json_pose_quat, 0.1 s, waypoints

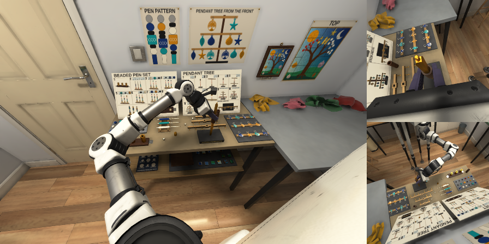R 615 -393 159, -25 -65 -71, -93 36 0, 22. Base. Camera 246 -37 545, 68 -33 -66, -44 -90 0
{"arm": {"position": [0.615, -0.393, 0.159], "rotation": [0.312, 0.525, -0.762, 0.214], "gripper": 0.022}, "base": [0.000, 0.000, 0.000]}

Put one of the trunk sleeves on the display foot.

{"arm": {"position": [0.615, -0.393, 0.117], "rotation": [0.312, 0.527, -0.761, 0.215], "gripper": 0.000}}
